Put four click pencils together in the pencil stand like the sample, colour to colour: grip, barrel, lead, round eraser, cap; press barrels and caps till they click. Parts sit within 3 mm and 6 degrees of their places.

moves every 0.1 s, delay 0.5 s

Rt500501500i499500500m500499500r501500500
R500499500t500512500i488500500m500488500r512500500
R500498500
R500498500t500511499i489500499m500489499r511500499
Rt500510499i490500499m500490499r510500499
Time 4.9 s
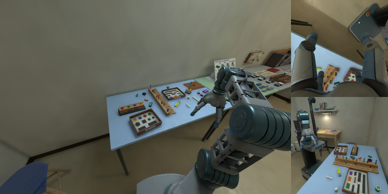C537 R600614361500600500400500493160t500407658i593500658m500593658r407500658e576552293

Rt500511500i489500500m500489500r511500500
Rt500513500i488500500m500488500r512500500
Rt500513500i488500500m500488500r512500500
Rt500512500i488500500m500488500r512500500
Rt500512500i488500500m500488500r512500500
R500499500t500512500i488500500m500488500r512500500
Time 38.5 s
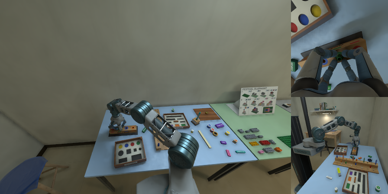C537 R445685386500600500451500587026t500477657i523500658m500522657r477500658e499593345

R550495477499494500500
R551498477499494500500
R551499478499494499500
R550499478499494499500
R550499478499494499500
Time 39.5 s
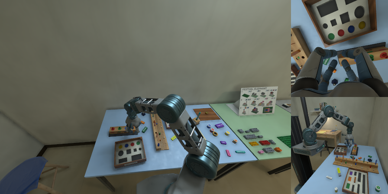C537 R486671368500600500437500578026t500477658i523500658m500522657r477500658e536569326

R546499479499494500500
R541500482500495500500e525494478
R529504488500497499500e516498484
R518506492
R507505497499499499500
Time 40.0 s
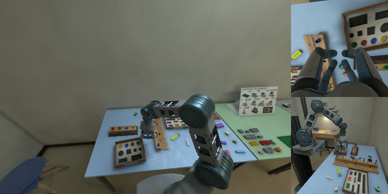C537 R512671356500600500429499570026t500477658i523500658m500522657r477500658e554560313

hold
R500500500500500500500
hold
hold
hold
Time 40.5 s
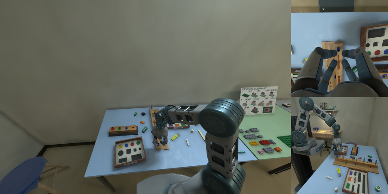C537 R528672348500600500425500566026t500477658i523500658m500522657r477500658e562558306

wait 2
R500509500
R500518501
R500524501
R501525500
R501521500
R500516500
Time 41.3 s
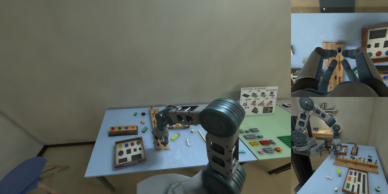C537 R528673348500600500424500565026t500477658i523500658m500522657r477500658e561559307

R500509500
hold
hold
hold
Rt500506500i495500500m500495500r505500500
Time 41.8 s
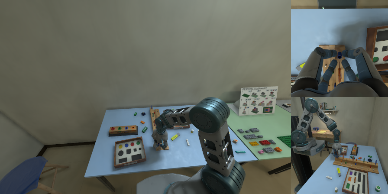C537 R529685349500600500424500565026t500477658i523500658m500522657r477500658e556563313

hold
Rt500506500i495500500m500495500r505500500
Rt500506500i495500500m500495500r506500500
Rt500506500i495500500m500495500r505500500
Rt500506500i495500500m500495500r505500500
Rt500501499i499500500m500499500r506500500
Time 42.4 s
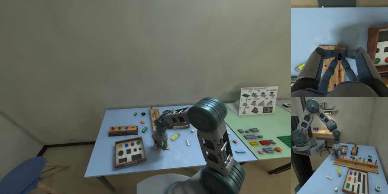C537 R529685349500600500424500565019t500481658i520500658m500519657r480500658e556563314

Rt500504498i496500498m500496498r504500498
Rt500507496i491500495m500491495r508500495
Rt500510495i487500493m500487493r510500493
Rt500508496i490500495m500490495r508500495
hold
hold
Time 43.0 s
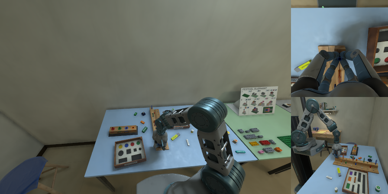C537 R529685349500600500424500565011t500486659i516500659m500516659r486500659e556563313

R500488500
R498474501
R491464505
R480462511t500508496i489500494m500488494r510500495
R466472519t500509495i487500493m500487493r511500494
R456485524
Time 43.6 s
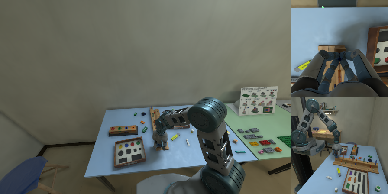C537 R529685348500600500424500565009t500487658i515500658m500515658r487500657e557562313

R451496527
R450501528t500509496e466517528
R450503528e465521527
R450503528e465519527
R450504528
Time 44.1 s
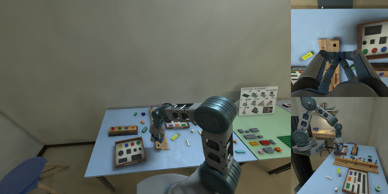C537 R518669355500600500424500565008t500487658i515500657m500515658r487500657e555560313

R450504528
R451503527
R452502527
R454503525
R460503522
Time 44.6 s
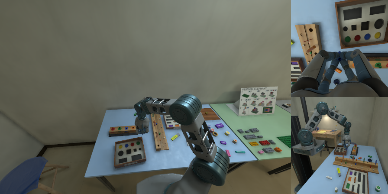C537 R492669369500600500424501565008t500487658i515500657m500515658r487500657e536570328

R471506516
R483508510
R493505504
R498501501
hold
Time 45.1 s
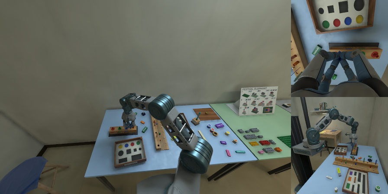C537 R467671383501600499424501565008t500487658i515500657m500515658r487500657e516580340

hold
hold
hold
hold
R500505500
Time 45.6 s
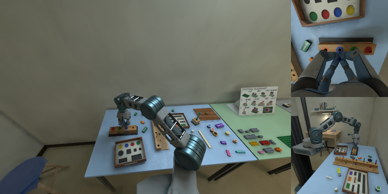C537 R460673387500600500424500565008t500487658i515500657m500515658r487500657e512583343

R500510500
R500513500m501486493r511501495
R500512500e500508501
R501510500500504500500
R501508500500508500500
R500506500500513500500
R500505500500517500500
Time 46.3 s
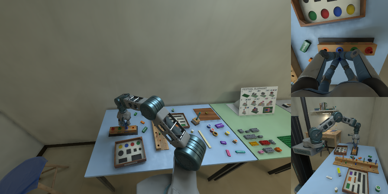C537 R460676387500600500424500565008t500487658i515500657m500515658r487500657e511585343

R500505500500517500500
R500506500500515501500
R500507500500510501500
R501509500500506500500
R500509500
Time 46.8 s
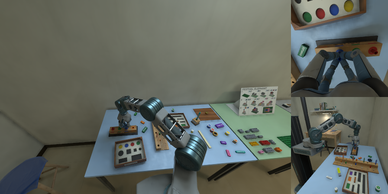C537 R460680387500600500434500575008t500487658i515500657m500515658r487500657e511587344

R500507500500501500500
hold
hold
hold
R500500500
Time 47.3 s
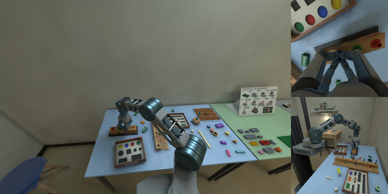C537 R460685387500600500451500587008t500487658i515500657m500515658r487500657e510589345

hold
Ri487501494m501486493r511501494
Ri487501494m501486493r511501494
Rt500508496i489501495m501488494r509501495
Rt500503499i495500498m500495498r504500498
Rt500499500i501500500m500501500r499500500
Rt500497500i503500500m500503500r497500500
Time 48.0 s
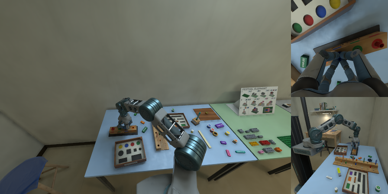C537 R460685387500600500451500587009t500487658i515500658m500515658r486500657e510589345

Rt500495500i505500500m500505500r495500500
Rt500490499i509500499m500509499r491500499
Rt500492500i507500500m500506500r493500500
Rt500496500i503500500m500503500
R500499500
R500491500
R501481500
R513473503500498500500
R528470507500496500500
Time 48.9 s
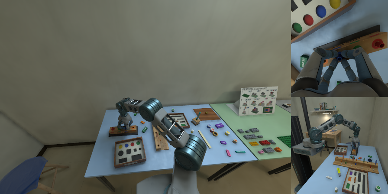C537 R460685387500600500451500587027t500477658i523500658m500523658r478500657e510589345

R542475511500494500500
R548485513500492500500
R551494514500492499500
R552497515500492499500
R553498514499492500500e533496501
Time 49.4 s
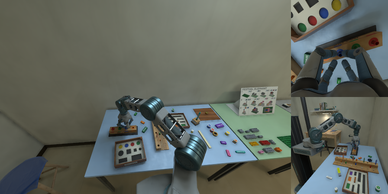C537 R464677388500600500449500586026t500477658i523500658m500523658r478500657e516583343

R553499514499492500500e532497501
R553499514500492500500e530497501
R551499514500492499500e528498500
R548499513500492499500
R543499512500493500500
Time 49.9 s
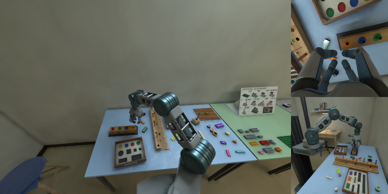C537 R490671395500600500438500578026t500477658i523500658m500523658r478500657e533577343

R532502509500495500500
R520506506
R509506503
R503502501
hold
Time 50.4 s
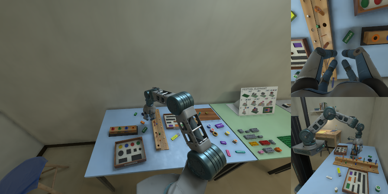C537 R516671402500600500427500568026t500477658i523500658m500523658r478500657e547576343

R500500500500499500500
hold
hold
hold
hold
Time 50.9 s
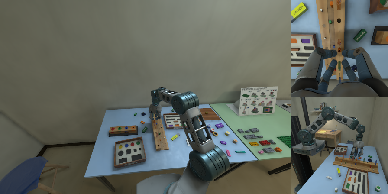C537 R524672404500600500425500566026t500477658i523500658m500523658r478500657e550577344

hold
R500509499
R500518499
R500524499
R500524500
R500522500
R500516500
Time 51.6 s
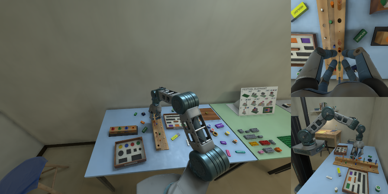C537 R524673404500600500424500565026t500477658i523500658m500523658r478500657e550577344

R500509500
hold
hold
hold
Rt500506500i494500500m500494500r505500501
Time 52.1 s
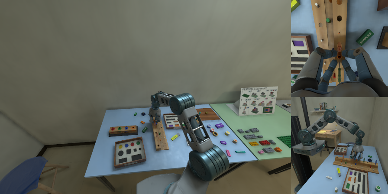C537 R524685404500600500424500565026t500477658i523500658m500523658r478500657e548582347

Rr505500501
Rt500506500i494500500r505500500
Rt500507499i494500499m500494499r507500499
Rt500506499i494500499m500494499r507500499
Rt500506500i494500500m500495500
Rt500502499i498500499m500497499r502500499
Rt500505497i493500496m500493496r507500496
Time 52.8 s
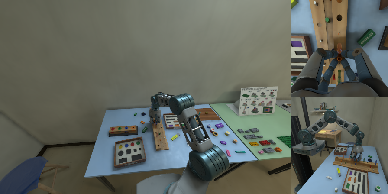C537 R524686404500600500424500565017t500482658i518500658m500518658r481500658e548582348

Rt500508495i489500493m500488493r511500493
Rt500508495i488500493m500487493r512500493
hold
hold
hold
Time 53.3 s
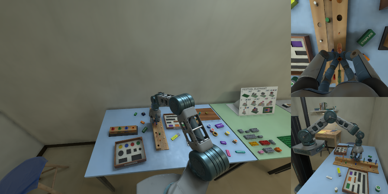C537 R524686404500600500424500565010t500487658i515500658m500515658r485500658e548582348

R500488500
R499475499
R491465497
R481462494e496486487
R466472489e487492490
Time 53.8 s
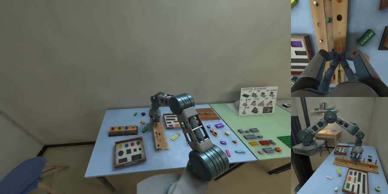C537 R524686404500600500424500565008t500487657i514500657m500515658r486500657e548582348

R455486485e479496493
R448497483e473499496
R447502483e471502498
R448503483e470506500
R449504484
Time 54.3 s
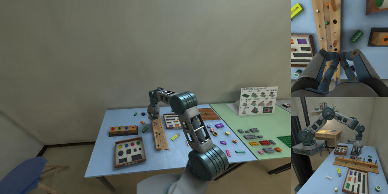C537 R516670401500600500424500565008t500487657i514500657m500515658r486500657e547576342

R453505485
R458505486
R470506490
R482507495t500507497m500487493
R493506498
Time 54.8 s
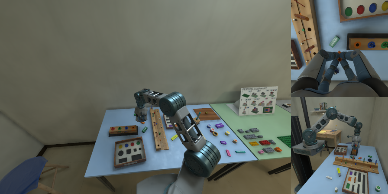C537 R489670392500600500424500565008t500487657i514500657m500515658r486500657e531577341

hold
hold
hold
hold
hold
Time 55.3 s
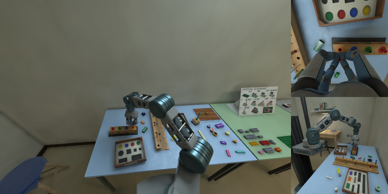C537 R475673388500600500424500565008t500487657i514500657m500515657r486500657e522580341

hold
R501505501
R500510501
R500512500
R500511499500501500500i489501494r510501495
R500510500501504500500
R500508500500508500500
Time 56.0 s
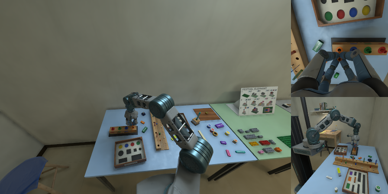C537 R475674388500600500424500565008t500487657i514500657m500515657r486500657e522580342

R500506500500513500500
R501505500500517500500
R500505500500517500500
R500506500500514500500
R500508500500510500500
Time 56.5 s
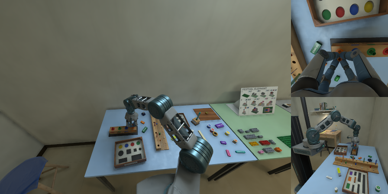C537 R475680388500600500428500569008t500487657i514500657m500515657r486500657e521582343

R500509499500507500500e500506500
R500508499
R500506500
R501503500
hold
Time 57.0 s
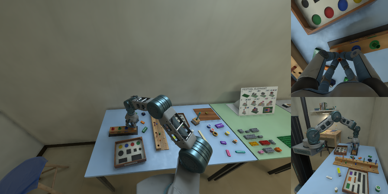C537 R475683388500600500449500586008t500487657i514500657m500515657r486500657e520583344

hold
hold
Rt500503498i495501497m500493496r505501497
Rt500499500i501500500m500501500r500500501
Rt500498500i502500500m500502500r498500500
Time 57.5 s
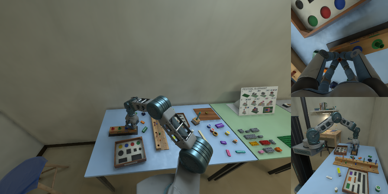C537 R475685388500600500451500587008t500487657i514500657m500515657r486500657e520584344

Rt500496500i504500500m500504500r496500500
Rt500492500i507500500m500507500r492500499
Rt500492500i507500500
Rt500495500i504500500m500506500r496500500
Rm500504500
R500494500
R500484500m500500501
R507475501500499500500m500498500
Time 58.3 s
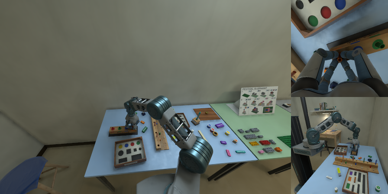C537 R475685388500600500451500587022t500480657i520500657m500521657r479500657e520584344

R520470503500496500500
R534473505500493500500
R544481506500491500500
R549490507500490500500
R550495507500490500500
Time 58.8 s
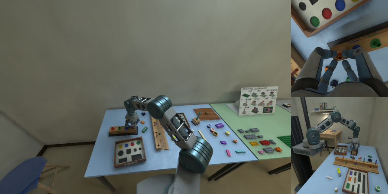C537 R476679388500600500451500587027t500478657i522500657m500524658r478500657e522581342

R550497507500490500500e531497496
R551498507500490499500
R548499506500491499500
R542500506499492500500
R533501505499493500500
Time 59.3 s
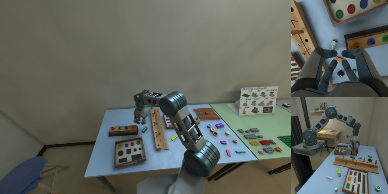C537 R499670391499600500437499578026t500478657i522500657m500523657r478500657e538573339

R523504503500495500500
R511506501
hold
hold
hold
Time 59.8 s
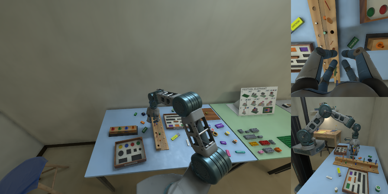C537 R522671394500600500426500567026t500478657i522500657m500523657r478500657e551573337

R500500500
hold
hold
hold
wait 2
R500506500
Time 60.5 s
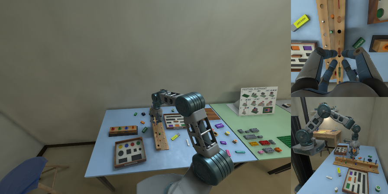C537 R525672395500600500424500565026t500478657i522500657m500523657r478500657e552573337

R500513500
R500518500
R500518500
R500515500
R500511500
R500506500
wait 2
